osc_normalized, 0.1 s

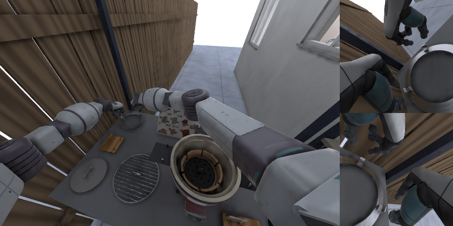R 1016 -64 81, 22 -26 -94, 92 38 10, 17, tips 21 32 153, 23 84 155, 9 54 93. L 1012 119 87, 26 18 -95, -78 62 -9, 17, tips 22 -32 153, 23 -84 155, 9 -54 92. Base. Head -21 41. Camera 183 -31 733, 70 -27 -66, -36 -93 0

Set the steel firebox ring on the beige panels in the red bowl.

[0.000, 0.000, 0.000, 0.000, 0.000, 0.000, 0.72, 0.000, 0.000, 0.000, 0.000, 0.000, 0.000, 0.000, 0.000, 0.000, 0.047, -0.023, -0.006, 0.007, 0.003, 0.020, 0.71, 0.000, 0.000, 0.000, 0.000, 0.000, 0.000, 0.000, 0.000, 0.000, 0.000, 0.000, 0.000, 0.000, 0.000]
